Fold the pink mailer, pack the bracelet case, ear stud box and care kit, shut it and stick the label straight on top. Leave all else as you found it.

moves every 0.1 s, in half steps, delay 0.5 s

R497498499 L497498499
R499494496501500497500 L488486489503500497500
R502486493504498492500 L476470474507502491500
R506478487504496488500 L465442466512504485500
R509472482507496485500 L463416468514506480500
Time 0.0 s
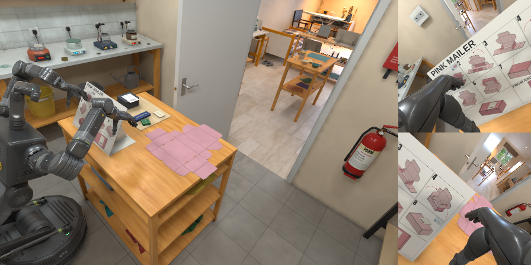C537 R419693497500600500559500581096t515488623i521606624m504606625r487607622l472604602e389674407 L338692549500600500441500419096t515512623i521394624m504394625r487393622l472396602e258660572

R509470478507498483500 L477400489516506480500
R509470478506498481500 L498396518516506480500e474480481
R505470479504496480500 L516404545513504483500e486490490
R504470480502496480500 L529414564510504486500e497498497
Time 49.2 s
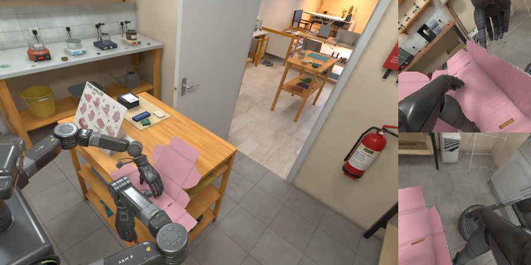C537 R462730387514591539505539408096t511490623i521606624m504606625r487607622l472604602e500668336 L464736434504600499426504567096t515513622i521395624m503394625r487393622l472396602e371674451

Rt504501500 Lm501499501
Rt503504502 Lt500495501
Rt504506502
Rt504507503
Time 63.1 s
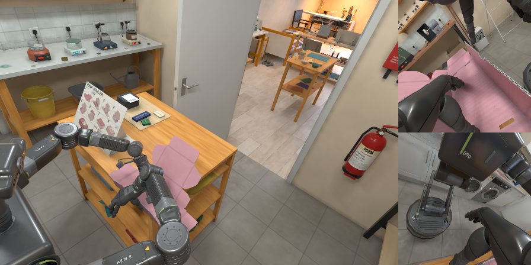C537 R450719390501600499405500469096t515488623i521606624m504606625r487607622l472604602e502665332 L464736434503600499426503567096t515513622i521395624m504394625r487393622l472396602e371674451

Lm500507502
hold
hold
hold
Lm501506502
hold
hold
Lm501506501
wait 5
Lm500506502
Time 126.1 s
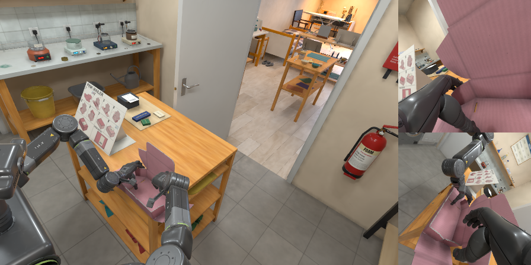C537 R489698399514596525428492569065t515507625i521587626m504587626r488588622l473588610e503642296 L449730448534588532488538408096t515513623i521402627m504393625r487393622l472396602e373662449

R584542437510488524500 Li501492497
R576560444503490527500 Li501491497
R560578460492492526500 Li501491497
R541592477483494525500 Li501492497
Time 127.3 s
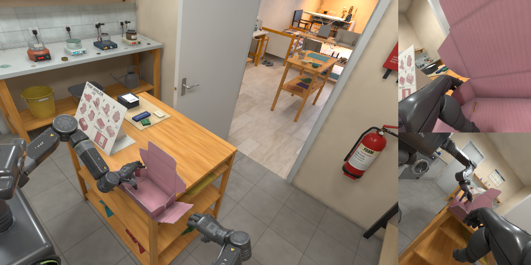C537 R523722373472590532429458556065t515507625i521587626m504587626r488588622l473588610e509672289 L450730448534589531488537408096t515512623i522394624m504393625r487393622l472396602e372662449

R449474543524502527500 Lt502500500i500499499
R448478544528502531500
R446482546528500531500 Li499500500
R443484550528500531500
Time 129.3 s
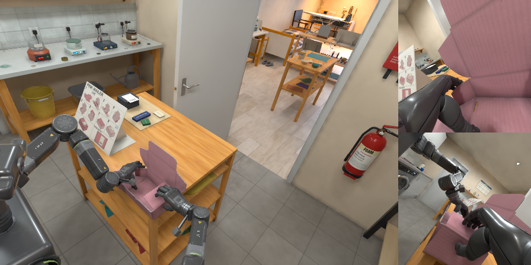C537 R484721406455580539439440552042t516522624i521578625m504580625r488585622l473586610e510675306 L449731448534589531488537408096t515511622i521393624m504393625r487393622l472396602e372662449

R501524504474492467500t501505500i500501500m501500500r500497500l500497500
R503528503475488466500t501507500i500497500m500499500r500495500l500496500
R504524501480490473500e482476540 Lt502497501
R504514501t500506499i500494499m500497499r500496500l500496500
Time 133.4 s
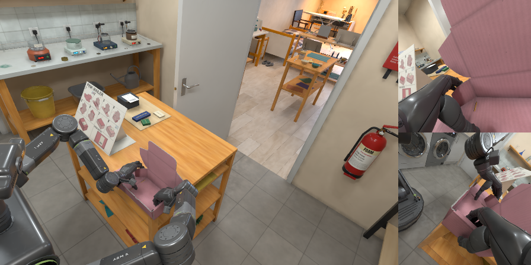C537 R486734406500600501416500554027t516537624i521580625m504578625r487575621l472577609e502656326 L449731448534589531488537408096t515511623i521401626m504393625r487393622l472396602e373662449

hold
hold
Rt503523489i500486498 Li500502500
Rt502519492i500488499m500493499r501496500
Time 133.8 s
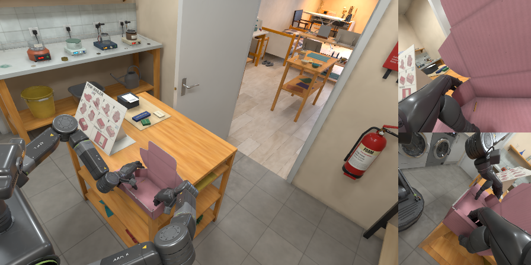C537 R486734406500600500416500554025t515538623i520579625m504577625r487573621l472576609e502656326 L449730448534588532488537408096t515511622i521402626m504393625r487393622l472396602e373662449

Rt502516494i500489499m500494499r501497500 Li500502500
Rt502514495i500490499m500495499 Li500503501
Rt501513495i500491499r500498500
Rt501512496i500492499m500496499
Rt501511496i500493499
Li500502500
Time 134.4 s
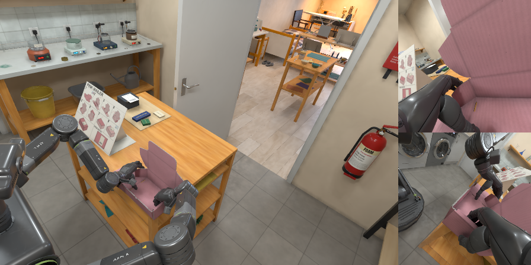C537 R486734406500600500416500554025t515538623i521579625m504577625r488573621l473575609e502656326 L449731448534588531488537408096t515511622i521403626m504393625r487393622l472396602e373662449

Li500501500
Rt502519493i499488499m500494499 Li500501500
Rt503527487i499484497m501491498r500497499 Li500502501
Rt503528487i499483497
Rr500496499l500499500 Li500502501
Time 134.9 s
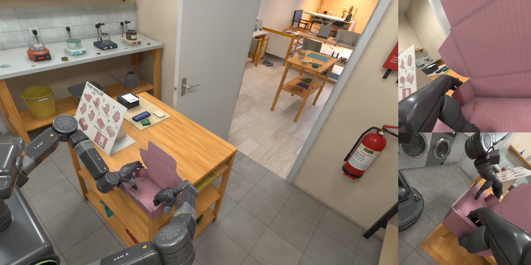C537 R486734406500600500416500554026t515537624i521579625m504577625r488574622l473575609e502656326 L449730448535588532488537408096t515511622i521403627m504393625r487393622l472396602e373662449

Ri500484497r500495499 Li500500499
Rm500491498l500499500
Rr500496500 Li500499499
L499516504i500501501
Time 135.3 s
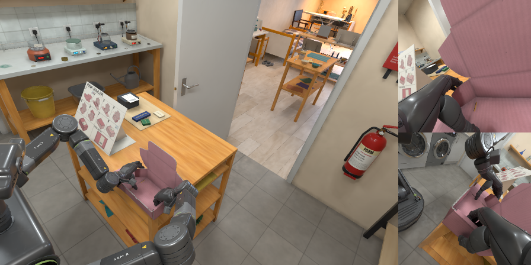C537 R486734406500600500416500554024t515538623i521578625m504576625r488573621l473575609e502656326 L449731448534588531488537408096t515511622i521402626m504393625r487393622l472396602e373662449

Rt503525489i500485498m500492498r500498500 Li500503501
Rt502519493i500489499m500494499r500499500l500501500
Rt502514495i500491499m500496499 Li500503500
Rt501511496i500493499m500497499 Lt499497501i500501500
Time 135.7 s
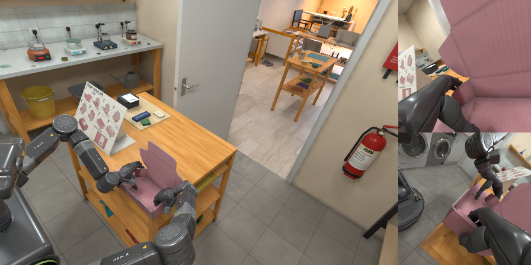C537 R486734406500600500416500554023t515539623i521577625m504576625r487572621l473574609e502656326 L449731447534588531488537408096t515511622i521402626m504393625r487393622l472396602e373662449

Rt501507497i500495499m500498499
Rt501506498i500496499 Li500501501
Rt501506499m500498500 Li500502501
Rt501509498i500494500m500497500 Lt499496501i500503501
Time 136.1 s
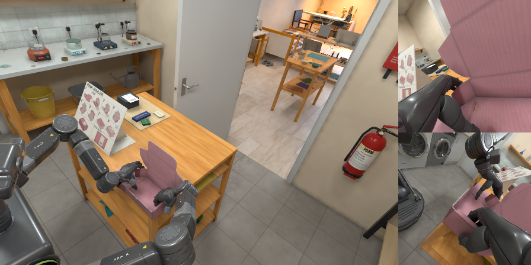C537 R486734406500600500416500554024t515538623i521578625m504576625r487573622l473575609e502656326 L449730448534588531488537408096t515511622i521402626m504393625r487393622l472396602e373662449

Rt501511497 Li500504501
Rt501516494i499491499m500495499l500499500
Rt503525488i499485497m500492498r501498499
Rt503527487i499484497m500491498 Lt499496500
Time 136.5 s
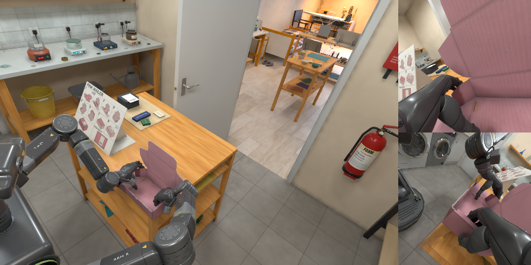C537 R486734406500600500416500554026t516537624i521578625m504576625r487573622l473575609e502656326 L449730448534588531488537408096t515511623i521401626m504393625r487393622l472396602e373662449

Rt503527487i500484497r501495499l500499500 Li501502500
Rt503525488i500484497r500495499
Rl500499500 Lt499496501i501501500
hold
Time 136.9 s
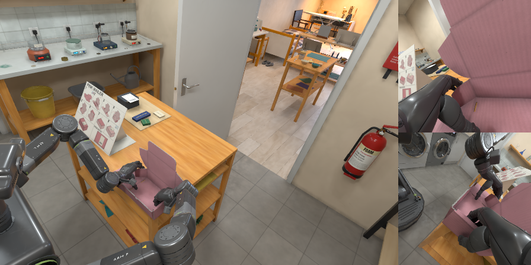C537 R486734406500600500416500554024t516538624i521578625m504576625r487573622l473575609e502656326 L449730448534588532488538408096t515511623i521402626m504393625r487393622l472396602e373662449

Rr500497500
Rt503524489i499486497 Lt500496501
Rt501512496i500493499m500497499r500499500 Li500502500
Rt500499500i501500500m500501500r500500499
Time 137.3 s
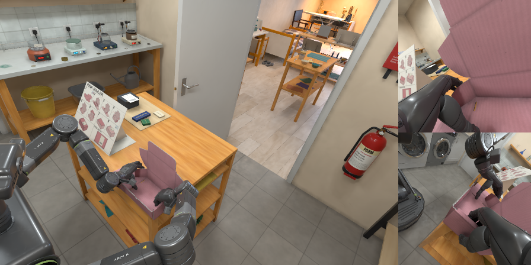C537 R486734406500600500416500554020t516540623i521576625m504574625r488571621l473574609e502656326 L449731447534588532488537408096t515511622i521403626m504393625r487393622l472396602e373662449

Rt500501500i501500500m500499500l500499500 Li499502501
Rt500502499i500499500m500499500l500497500 Li499502501
Rt500503499r500499500 Li499503501
Lt499496501i500504501
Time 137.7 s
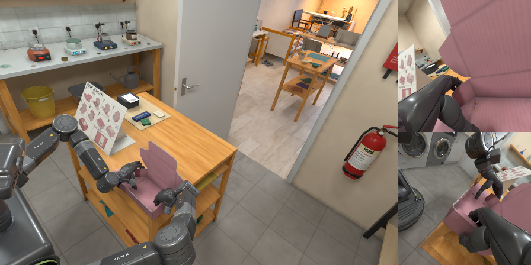C537 R486734406500600500416500554021t515539623i521576625m504574625r488571621l473573609e502656326 L449731447534589531488537408096t515511622i521402626m504393625r487393622l472396602e373662449

Rt500504499
Ri500498500
Rt500498500i500499500m501500500r500501501l500503500
Rt501510496i500493499m500497499r500500501
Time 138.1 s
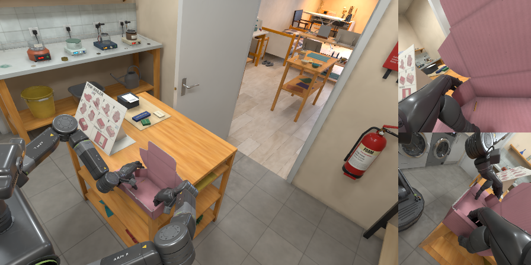C537 R486734406500600500416500554025t515536624i521578625m504575625r488572621l473571609e502656326 L449731448534588531488537408096t515511622i520403626m504393625r487393622l472396602e373662449

Rt502522490i499487498m500493498r500498500 Li500502500
Rt503529486i499483497m500491498r500495499 Li500501500
Li501500500
Rt503525488r500497499
Ri500486497m500494498l499499500
Li500501500
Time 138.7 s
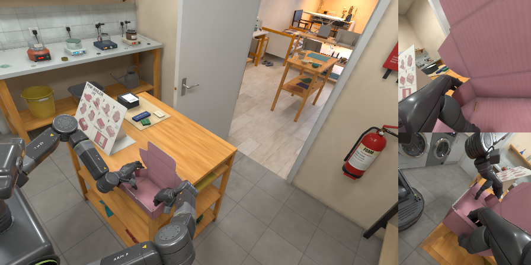C537 R486734406500600500416500554023t516537623i521576625m504574625r488572622l473573609e502656326 L449730448534588532488538408096t515511622i520403627m504393625r487393622l472396602e373662449

Rr500498500
hold
hold
Rt502518492i500490498m500496499r500499500
Rt501505498i500497500m500499500
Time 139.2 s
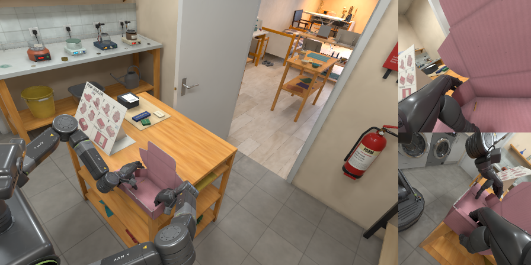C537 R486734406500600500416500554017t515540622i521573625m504571624r487569621l472573609e503656326 L449731447534588531488537408096t515511623i521402626m504393625r487393622l472396602e373662449

Rt500499500i500501500m500501500r500501500
Rl500499500 Lt500496501i500502501
Ri500499500m500499500
Rt500503499m500499500l500499500 Li500503501
Rt500504499r500499500l500499500
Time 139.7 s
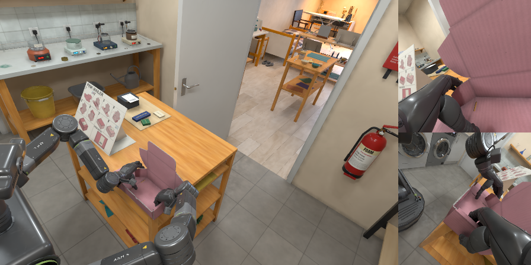C537 R486734406500600500416500554018t515540622i521574625m504572624r487569621l472573609e502656326 L449731447534589531488537408096t515511623i521402626m504393625r487393622l472396602e373662449

Rt500505499
Ri500498499m500498499 Li501502500
Rt500506498 Lt499496501i501501500
R499502503t500507498i500497499 Li500502500
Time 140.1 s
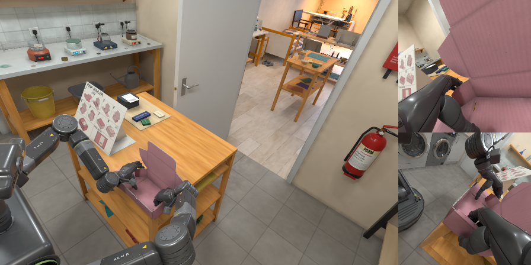C537 R486734406500600500416500554023t516536623i521575625m504573625r487570621l472572609e502656326 L449730448534588531488537408096t515511623i521402626m504393625r487393622l472396602e373662449

Li500501500
Rt500508498
Rt500508497
Rt500509497i500497500 Lt500497500
hold
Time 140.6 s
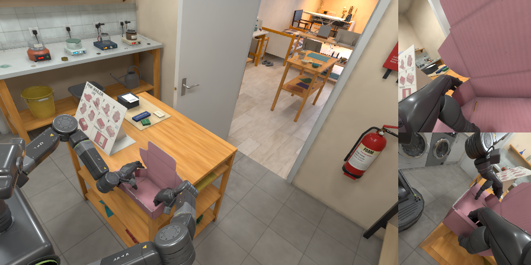C537 R486734406500600500416500554021t516537623i521574624m504572624r487570621l472571609e502656326 L449731448534588531488537408096t515511623i521403626m504393625r487393622l472396602e373662449

Rt500509497
Rt500506498i500496500m501499501l500501500 Lt500496501i500502501
Rt502516494i500490499m501496500 Li500503501
Rt503527487i499484497m500493499
Ri499486497m500494498r500501500
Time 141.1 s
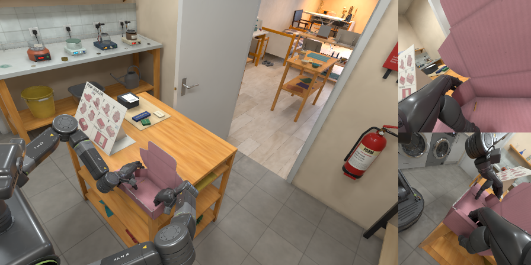C537 R486734406500600500416500554020t516538623i521574625m504572624r487569621l472571609e502656326 L449731447534589531488537408096t515511623i521403626m504393625r487393622l472396602e373662449

Rt503527487i499486496m500494498r500499500l500498500
R496498506r500498500
Rl500498500
Rm500495499
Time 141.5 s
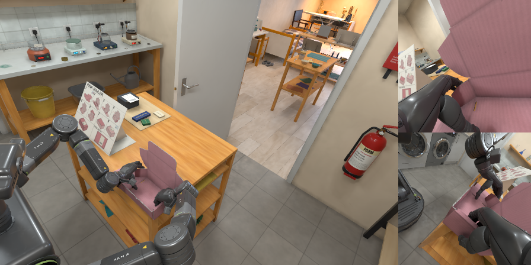C537 R486734406500600500416500554017t516538623i521571625m504570624r487569621l472572609e502656326 L449731448534589531488537408096t515511622i521402626m504393625r487393622l472396602e373662449

Rt503524488 Li500502500
hold
Rt503522489i500488497
Rt501510496i500495499m500498499
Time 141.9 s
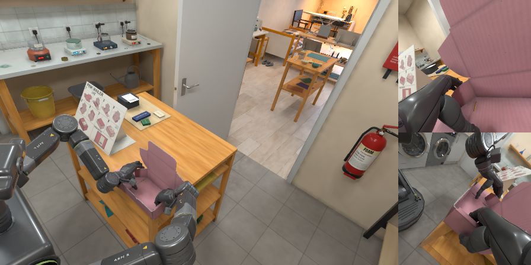C537 R487735406500600500416500554012t516542622i520569625m504568624r487568621l472570609e503656326 L449730447534588532488537408096t515511622i521403626m504393625r487393622l472396602e373662449

Rt500499500i500501500m500501500
Rr500501500l500501500 Lt501497501
Rt500500499i500501500m500502500r500502500l500502500 Li500502501
Ri500501500r500501500l500501500
Li500503501
Rr500499500
Rt500504499 Li500502500
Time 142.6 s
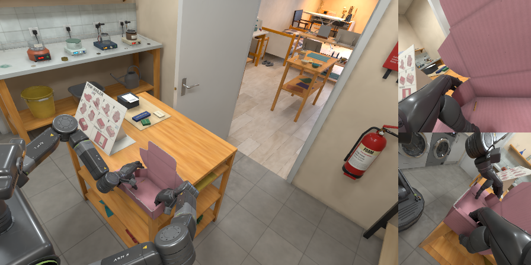C537 R486734406500600500416500554017t516538623i521571625m504569624r487568621l472570609e502656326 L449731447534589531488537408096t515511623i521404626m504393625r487393622l472396602e373662449

Rt499505499
Ri499499500
Rt499506499
hold
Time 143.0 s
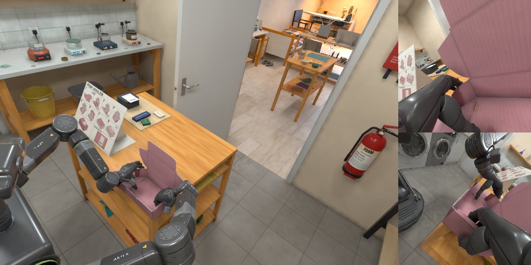C537 R486734406500600500416500554021t516536623i521573625m504571624r487569621l472571609e502656326 L449730448534588532488537408096t516511623i521404627m504393625r487393622l472396602e373662449

Ri500498499 Lt500497500
Rt500506498
Rt500507498m500499500
hold
Rt500507497
Ri501498500 Lt500497501i501502501
hold
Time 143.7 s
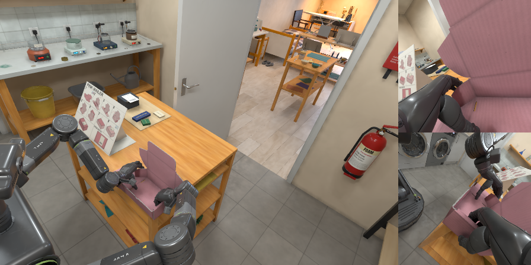C537 R486734406500600500416500554020t516537623i520572624m504571624r487568621l472571609e502656326 L449731447534589531488537408096t515510623i520404626m504393625r487393622l472396602e373662449

hold
Rt499507497
hold
Rt499508497 Li500502500
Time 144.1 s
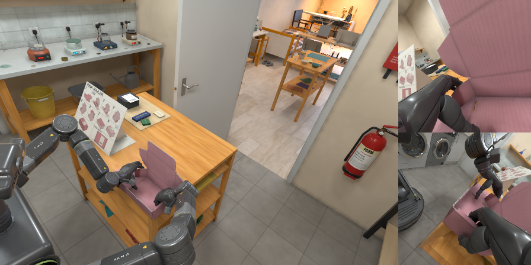C537 R486734406500600500416500554019t516538623i521572624m504570624r487568621l472571609e502656326 L449731448534589531488537408096t515511622i521403626m504393625r487393622l472396602e373662449

hold
Ri499499500
Li500502501
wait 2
Rt500509498 Li500500499
Li500499499
Rt500509497m500500499
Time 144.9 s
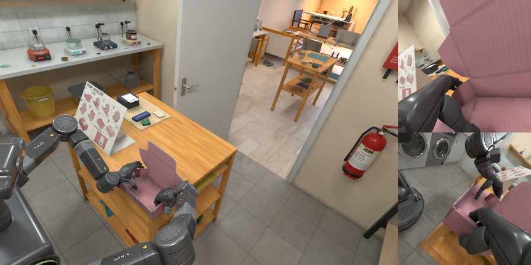C537 R486734406500600500416500554018t515538622i520572625m504570624r487568621l472571609e502656326 L449731448534589531488537408096t515511623i521404626m504393625r487393622l472396602e373662449

Li500501501
Ri501498500 Li500503501
hold
Rt499495502i501502501m500498502r500496500l500495500 Li500502500
